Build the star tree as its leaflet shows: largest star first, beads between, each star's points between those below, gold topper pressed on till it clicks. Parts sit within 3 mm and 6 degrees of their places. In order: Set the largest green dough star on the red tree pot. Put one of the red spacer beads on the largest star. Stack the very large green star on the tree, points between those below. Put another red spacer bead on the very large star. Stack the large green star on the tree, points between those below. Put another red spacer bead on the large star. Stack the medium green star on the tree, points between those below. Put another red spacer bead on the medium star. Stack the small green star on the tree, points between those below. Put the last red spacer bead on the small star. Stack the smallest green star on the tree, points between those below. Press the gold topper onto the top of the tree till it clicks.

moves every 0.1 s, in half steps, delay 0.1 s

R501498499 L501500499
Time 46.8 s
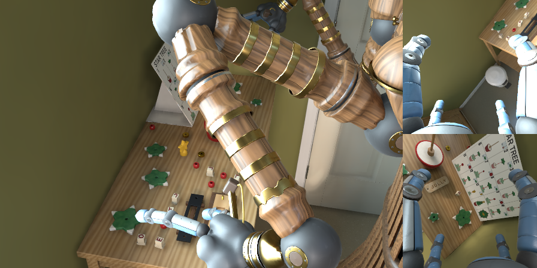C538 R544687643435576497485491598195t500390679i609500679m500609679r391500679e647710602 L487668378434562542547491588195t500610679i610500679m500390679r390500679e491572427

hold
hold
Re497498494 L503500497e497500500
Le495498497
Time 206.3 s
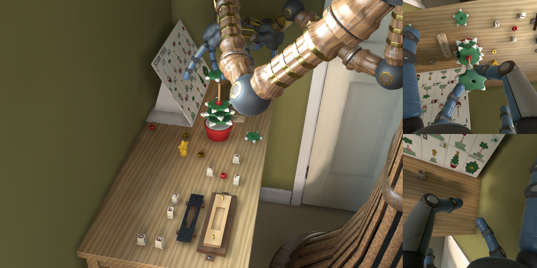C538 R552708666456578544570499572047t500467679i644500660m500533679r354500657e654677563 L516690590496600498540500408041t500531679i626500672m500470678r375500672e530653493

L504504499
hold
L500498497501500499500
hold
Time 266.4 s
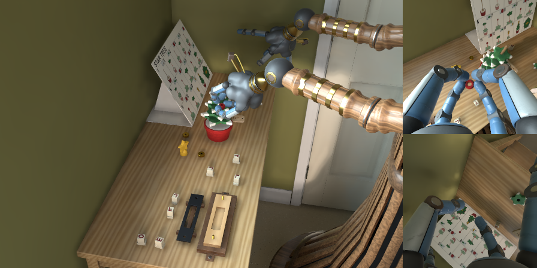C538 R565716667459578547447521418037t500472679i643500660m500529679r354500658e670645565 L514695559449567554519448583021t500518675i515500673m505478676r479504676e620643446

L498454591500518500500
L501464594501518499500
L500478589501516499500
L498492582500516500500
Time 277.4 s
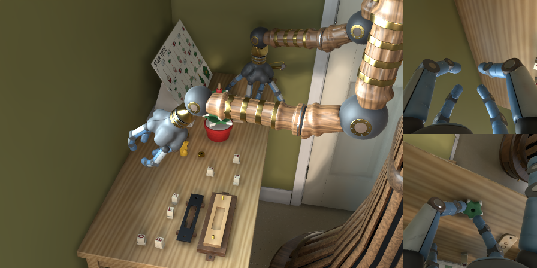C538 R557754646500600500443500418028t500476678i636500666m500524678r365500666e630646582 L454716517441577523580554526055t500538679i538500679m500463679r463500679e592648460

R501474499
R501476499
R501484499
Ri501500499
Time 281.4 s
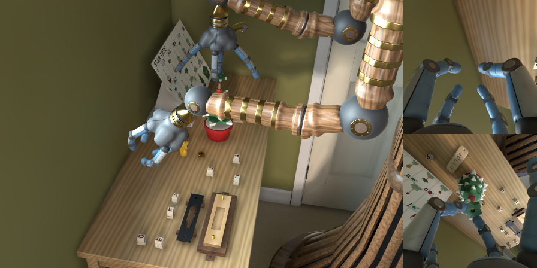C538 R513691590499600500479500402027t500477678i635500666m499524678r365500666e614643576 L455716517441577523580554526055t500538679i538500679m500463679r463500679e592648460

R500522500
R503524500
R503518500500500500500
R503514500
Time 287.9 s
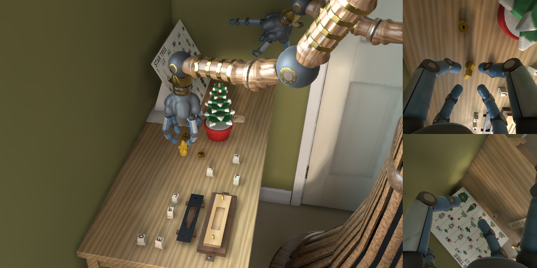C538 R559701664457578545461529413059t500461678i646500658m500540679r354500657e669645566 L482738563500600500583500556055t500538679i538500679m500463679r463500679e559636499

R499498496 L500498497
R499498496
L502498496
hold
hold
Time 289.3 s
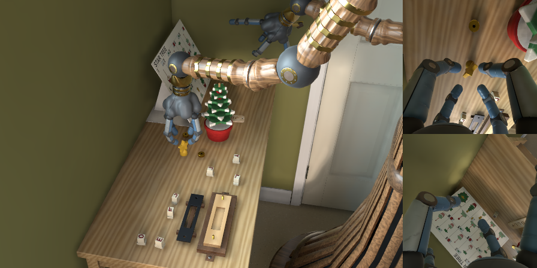C538 R558701664457578545461529413059t500461678i646500658m500540679r354500657e669645566 L482738562500600500567500575055t500538679i538500679m500463679r463500679e560636500

hold
hold
L503512497501498501500
L504528499
L503542497501498499500
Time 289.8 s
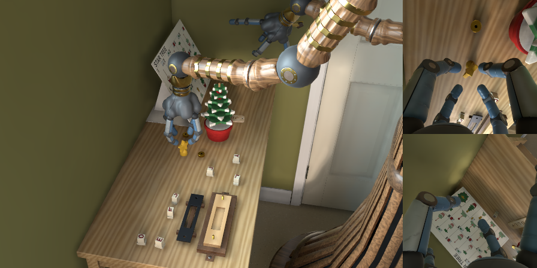C538 R558701664457578545461529413059t500461678i646500658m500540679r354500657e669645566 L482740562499600500565500576055t500538679i538500679m500463679r463500679e560636500

R500498497 L500544497
L500538497
L501528499
L503514497
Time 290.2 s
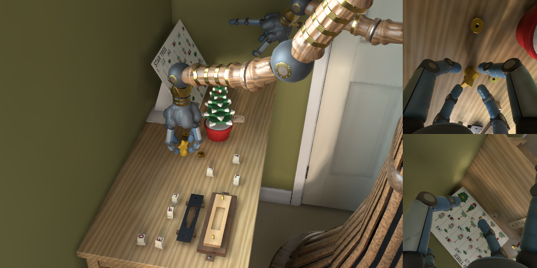C538 R558701664457579545461529413059t500461678i646500658m500540679r354500657e669645566 L482749562501600500565499576055t500538679i538500679m500463679r463500679e555633503

hold
hold
hold
Lt500497500i497500500m500503500r502500500
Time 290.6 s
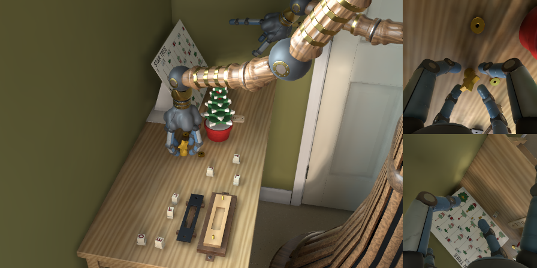C538 R558701664457578545461529413059t500461678i646500658m500540679r354500657e669645566 L482750562500600500565500576055t500538679i538500679m500463679r463500679e555633503

Lt500495500i495500500m500505500r505500500
Li495500500
Lt500495500i495500500m500505500r505500500
Lt500495500i495500500m500505500r505500500
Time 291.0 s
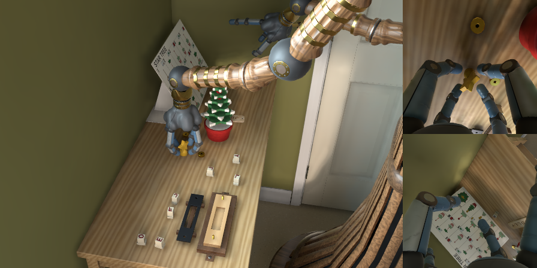C538 R558701664457578545461529413059t500461678i646500658m500540679r354500657e669645566 L482750562500600500565500576046t500533679i533500679m500467679r467500679e555633503

Lt500495500i495500500m500505500r505500500
Lt500495500i495500500m500505500r505500500
Lt500495500i495500500m500505500r505500500
Lt500495500i495500500m500505500r505500500
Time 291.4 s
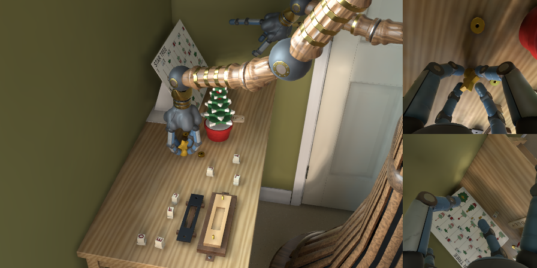C538 R558701664457578545461529413059t500461678i646500658m500540679r354500657e669645566 L482750562500600500565500576035t500527679i528500679m500473679r472500679e555633503

Lt500495500i494500500m500506500r505500500
Lt500495500i494500500m500506500r505500500
Lt500501500i494500500m500501500r505500500
Lt500501500i494500500m500500499r506500500
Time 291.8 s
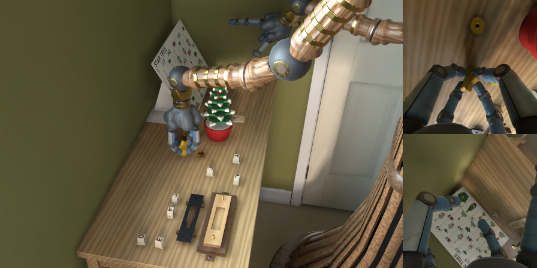C538 R558701664457578545461529413059t500461678i646500658m500540679r354500657e669645566 L482750562500600500565500576026t500522680i521500679m500477680r478500679e555633503

Lt500501499i494500499r506500499
Li494500499r506500499
Li494500500r506500500
Li495500500
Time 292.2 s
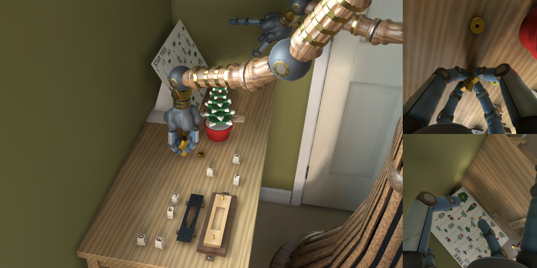C538 R558701664457578545461529413059t500461678i646500658m500540679r354500657e669645566 L482750562500600500565500576028t500524679i515500679m500476679r484500679e555633503

Li499500500m500501500r501500500
Lt500496498i495500496m500506497r505500496
Lt500494498i492500495m500509496r507500495
Lt500495498
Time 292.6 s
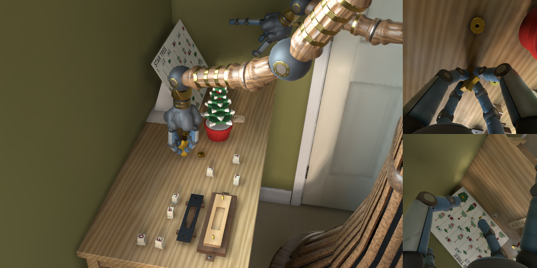C538 R558701664457578545461529413059t500461678i646500658m500540679r354500657e669645566 L482750562500600500565500576026t500523678i513500679m500477679r486500679e555633503

Li493500496
hold
hold
L500496497
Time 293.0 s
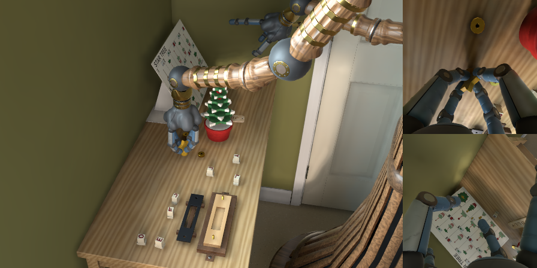C538 R558701664457578545461529413059t500461678i646500658m500540679r354500657e669645566 L482750562500600500565500576025t500522678i513500679m499478678r486500678e555633503

L500486497
L501470499501498501500
L504450499505496506500
L507436496511494512500
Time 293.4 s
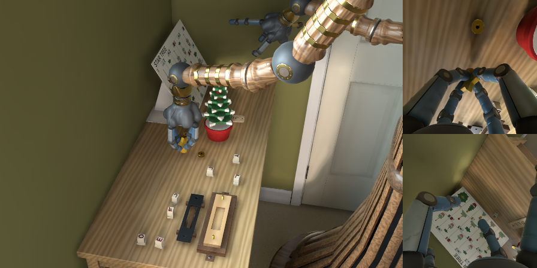C538 R558701664457579545461529413059t500461678i646500658m500540679r354500657e669645566 L482744563498600502564500577025t500522678i513500679m499478678r486500678e560636499

L510428499515490516500
L511426501520488519500
L517426504523488520500
L519426507526486520500
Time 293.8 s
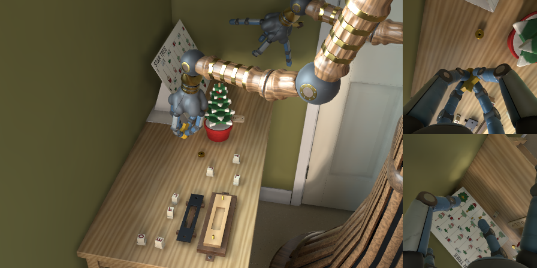C538 R558701664457578545461529413059t500461678i646500658m500540679r354500657e669645566 L484730563485598513558498581025t500522678i513500679m499478678r486500678e571642489

L522424512527486518500
L526424514527486518500
L532420520523486511500
L537416526517486501500
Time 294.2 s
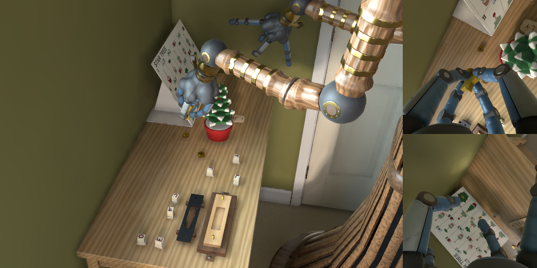C538 R558701664457578545461529413059t500461678i646500658m500540679r354500657e669645566 L489710568469590530549488586024t500522678i513500679m499478678r486500678e585647473

L541418533506486489500
L542426538494486478500
L540434539484486474500
L543442539480486472500
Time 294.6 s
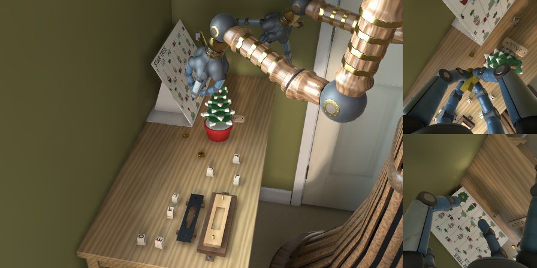C538 R558701664457578545461529413059t500461678i646500658m500540679r354500657e669645566 L499694575478594526538484591024t500522678i513500679m499478678r486500678e582646480

L546448542477488472500
L549452542476488473500
L550464541476486479500
L550480541477488480500
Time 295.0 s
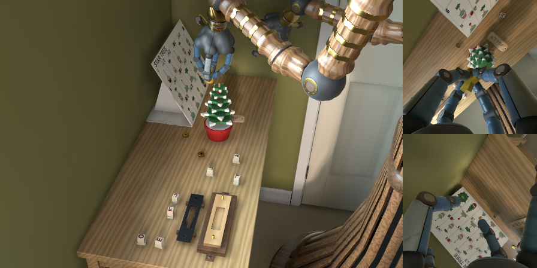C538 R558701664457578545461529413059t500461678i646500658m500540679r354500657e669645566 L509685584493599508526494596024t500522678i513500679m499478678r486500678e574641497

L538498530482492486500
L522512518492496494500
L510514505
hold
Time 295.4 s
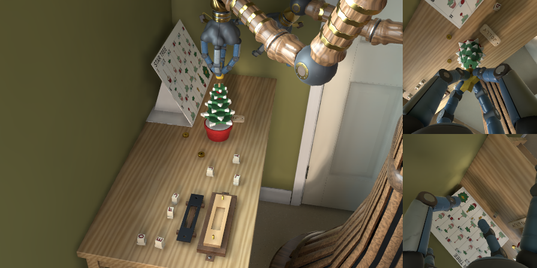C538 R558701664457578545461529413059t500461678i646500658m500540679r354500657e669645566 L515687589499600500522500598024t500522678i513500679m499478678r486500678e572638504

hold
hold
L500508497
L500516497
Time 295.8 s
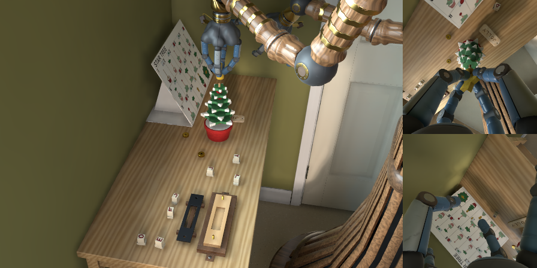C538 R558701664457578545461529413059t500461678i646500658m500540679r354500657e669645566 L515687589500600500522500598024t500522678i513500679m499478678r486500678e572638504

L502522496
L500522497t500496498i494501497m501506497
L500518497
L502510496
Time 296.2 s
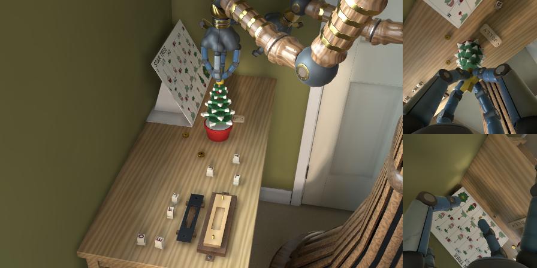C538 R558701664457578545461529413059t500461678i646500658m500540679r354500657e669645566 L515692589500600500522500598024t500522678i513500679m500478678r486500678e573638503

L502508496
L503508497
hold
L502500496
